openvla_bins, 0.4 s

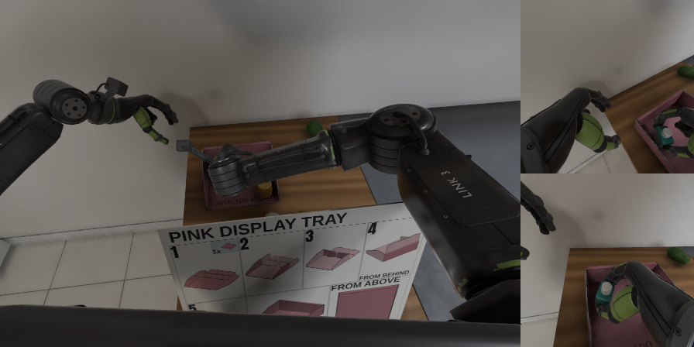R -121 -17 651, -44 34 83, 36 -78 51, 35, tips 15 22 124, 24 71 125, 6 71 125, -10 43 56, -22 42 51. L -243 -115 605, 46 52 72, -6 83 -56, 56, tips 15 -11 124, 24 -82 125, 6 -83 125, -10 -41 66, -21 -39 60. Base. Head 2 56. Camera 575, 0 -56 -83

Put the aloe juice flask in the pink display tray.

128 130 130 128 128 128 112 127 110 131 129 140 130 128 139 130 128 128 128 128 128 128 128 128 128 128 128 128 149 128 128 128 128 128 128 128 128 128 128 128 128 128 128 128 128 128 128 128 128
